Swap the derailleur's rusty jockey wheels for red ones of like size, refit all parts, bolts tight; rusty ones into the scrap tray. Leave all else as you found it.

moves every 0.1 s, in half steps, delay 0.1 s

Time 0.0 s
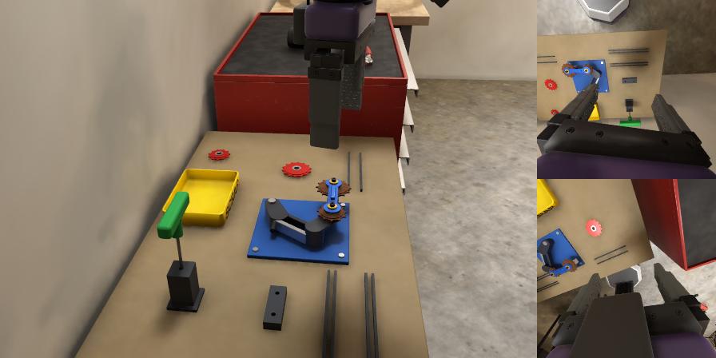C531 R543568485500600500537500593094e626508473 L521557371500600500463500407094e581516314

hold
B502500505
B507500519
L499500498 B514500538
R495502496 B520501554
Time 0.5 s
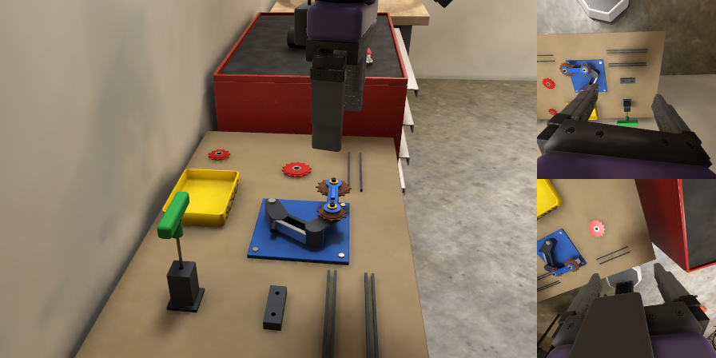C531 R539568482500600500534500594094e624508473 L521557367500600500466500406094e582516313

R492502493 L495504494 B523501564
B524502568
L502500496 B523501564
B520501554
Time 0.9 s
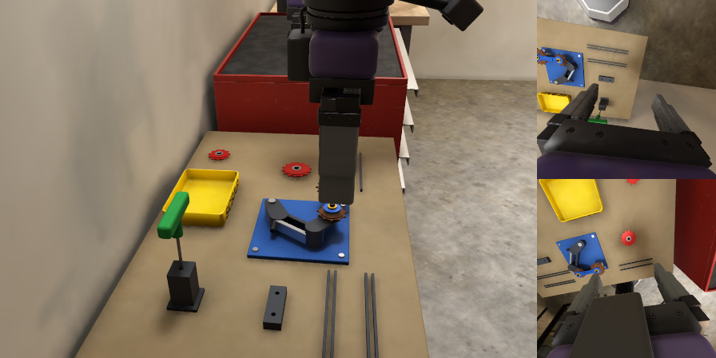C531 R516569459500600500516500599094e603508467 L519558344500600500484500401094e589517302

B515501538
L501498504 B508500522
R504500505 B508500509
R505498506 L502496506 B519500508
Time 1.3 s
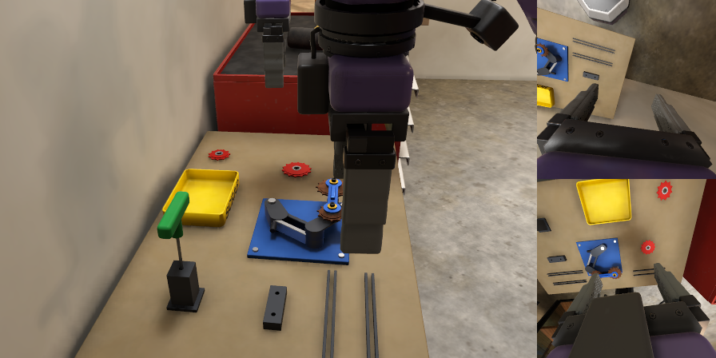C531 R505569446500600501507499600094e589508460 L520558331500600500493500400094e595517295

B535501515
B549501522
B555501524
B554501523
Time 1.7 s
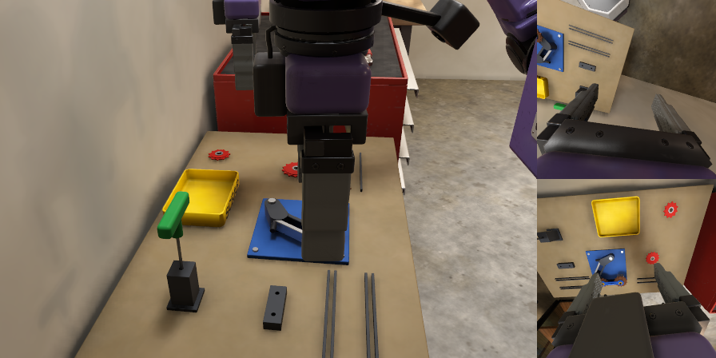C531 R490568441499600500502500600094e575508459 L509557327500600500498500400094e587516294

R502498499 L503500500 B546501522
B532501515
R511494502 B514500507
hold
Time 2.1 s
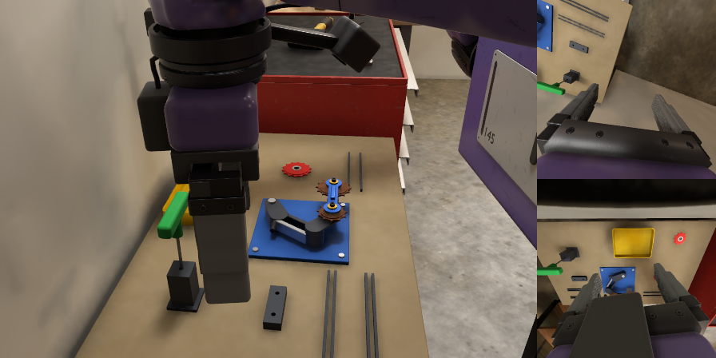C531 R469569432500600500497500600094e552508455 L495558319500600500503500400094e574516291

hold
hold
hold
hold
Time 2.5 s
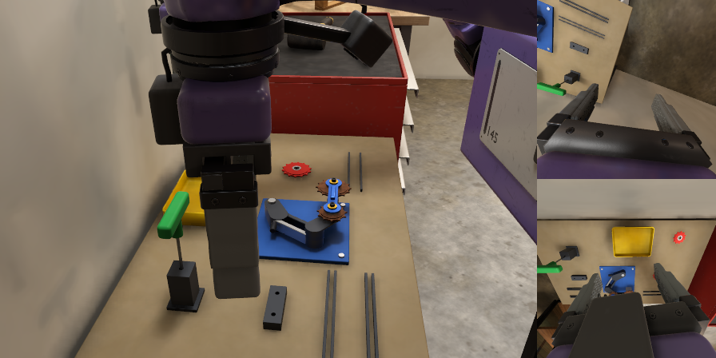C531 R471568433500600500497500600094e552508455 L497557320500600500503500400094e574516291

hold
hold
hold
hold
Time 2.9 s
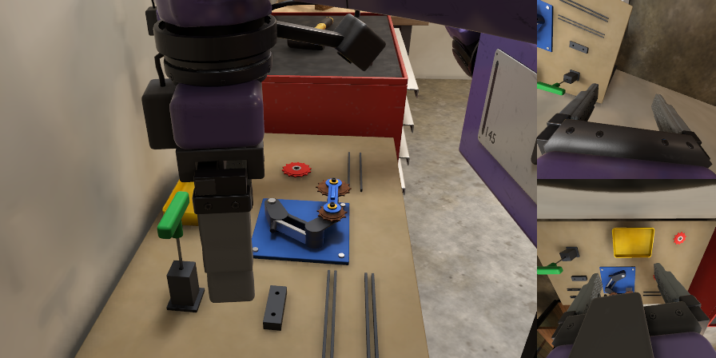C531 R471568433500600500497500600094e552508455 L496557320500600500503500400094e573516291

hold
R521506519500490500500 L488510524500516500500
R549510539500476500500 L478518551500534500500
R578514564500458500500 L466530585500562500500
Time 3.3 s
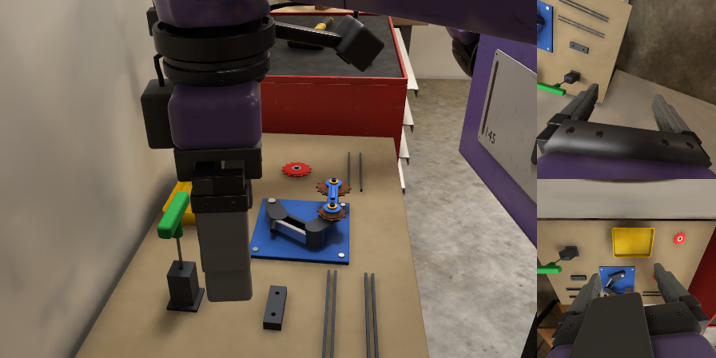C531 R472569434500600500495500600094e552508455 L495558321500600500500500400094e573516291

R595518581499442498500 L457536609500584500460e428518541
R604520590499432498500 L452544623500598500460e419526548
R610522591499428498500 L447548627500606500460e413532554
R611522589500426500500 L445550628500608500486e413536564
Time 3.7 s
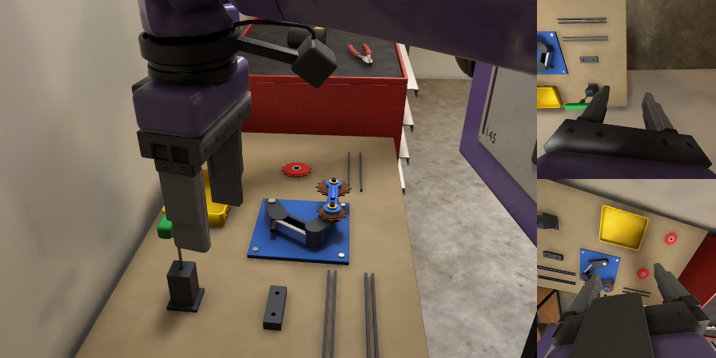C531 R485572446500600500467500594094e563500466 L489563336501600500460500409049e564518297

R611522589500426500500e591492622 L447548627501608502500e415538570
R606522583500430497500e573530665 L451544621501602502500e424540572
R597520577500436497500e553578702 L455540613501594502500e432540570
R590520575500438497500e538630723 L455540608501590502500e438544574
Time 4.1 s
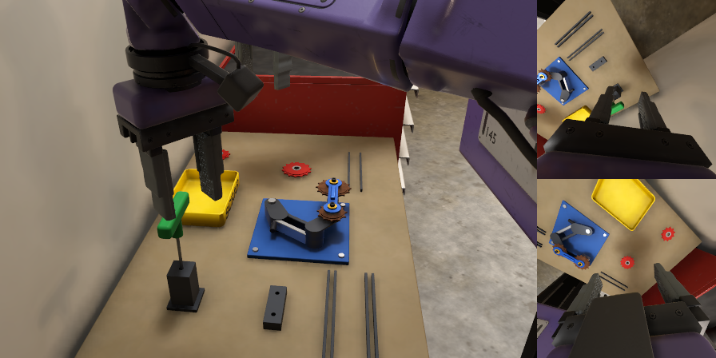C531 R502575459500600500434500575094e577498484 L481570355501600500417500444044e551523307

R591520582500436500500e536678720 L453542612501594502500e438548584
R597520587501432502500e539716697 L454546606501594502500e442554586
R602520594501430502500e543742662 L464550586501588502500
R602520594501432502500e545746618 L477548559501572502500
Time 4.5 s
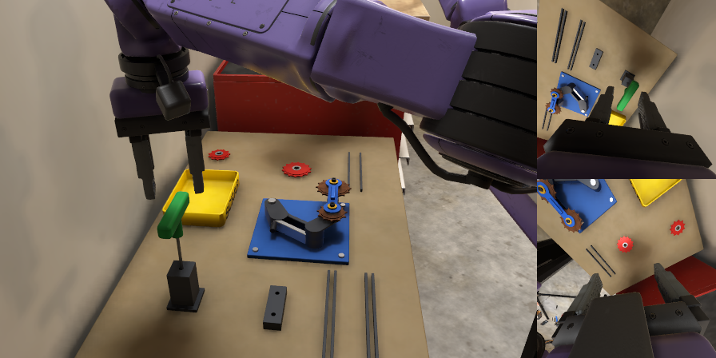C531 R517578471501600499413501548094e583520518 L474577371500600500401500489044e541530319

R594520587501440502500 L487534530501546502500
R575516571504452502500
R547512547504468502500 L498508501500510500500
R523506525503484500500
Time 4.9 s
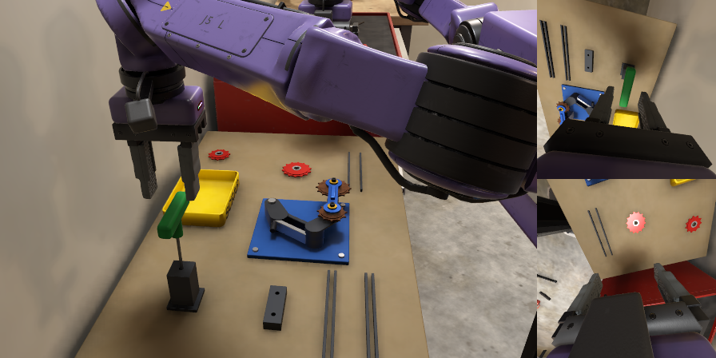C531 R531581483500600499402500519094e589555533 L471582377500600500401500514044e537536325

hold
hold
hold
hold
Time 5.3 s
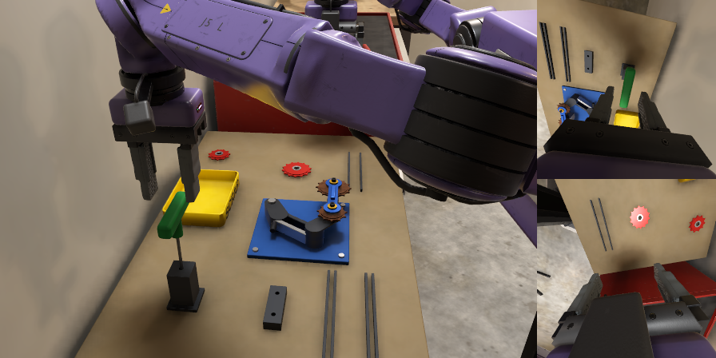C531 R532581485500600500401500515094e591563534 L471582377500600500401500515044e537536325

L500514500
L499528498501498502500
L499544498
L499552498
R500500500 L499556498500500500500
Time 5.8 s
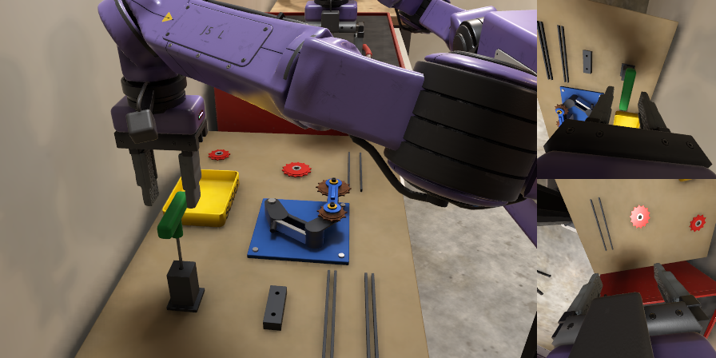C531 R532581485500600500401500515094e591562534 L471586377500600500401500515044e536537324

L500558500
L500556500
L501550502
L500538500
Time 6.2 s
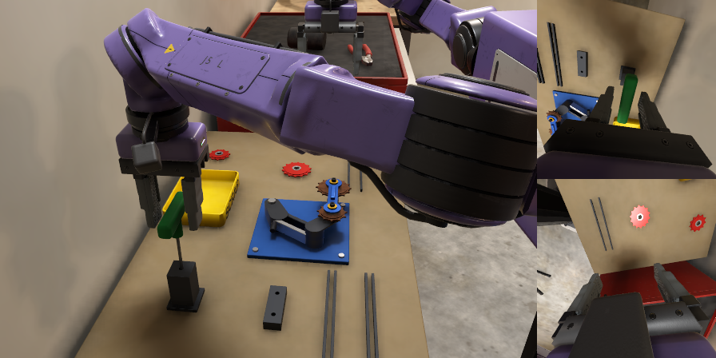C531 R532581485500600500401500515094e591562534 L471594377500600500401500514044e536541323

L500524500
hold
hold
hold
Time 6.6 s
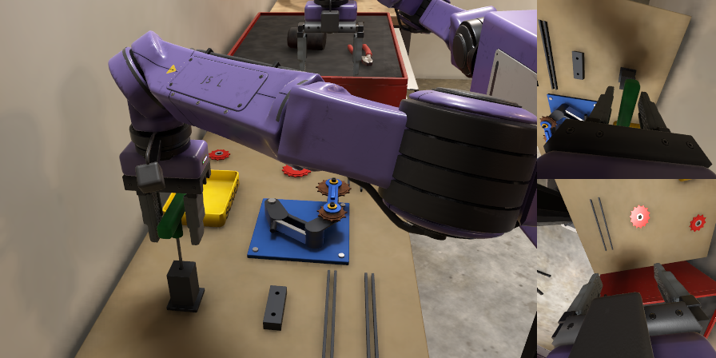C531 R532581485500600500401500515094e591563534 L471599377500600500401500515044e535542322

L502500499500500500460
L502500499500500500460
L500500500500500500465
hold
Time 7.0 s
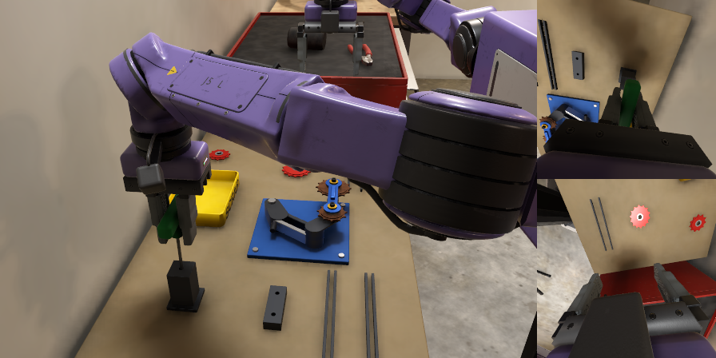C531 R532581485500600500401500515094e591563534 L471599377500600500401500515022e535542322

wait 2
L502488499e499502498
L502474499
L502450499
L502430499
